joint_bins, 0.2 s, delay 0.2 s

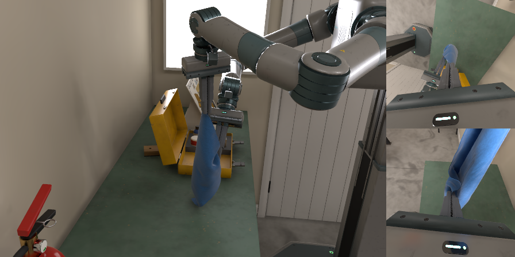R joints 65 6 -94 93 56 -45 12, 529 250 194, 12 64 -76, 99 -16 2, 2. L joints 73 58 -63 106 -85 97 -18, 566 321 388, -3 -22 -98, 91 40 -12, 2. Torso joints 903. Base. Camera 505 1322 738, 9 -92 -38, -99 -11 3

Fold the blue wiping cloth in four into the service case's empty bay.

147 123 132 110 158 100 103 0 126 129 129 109 130 124 159 7 128 128 128 128
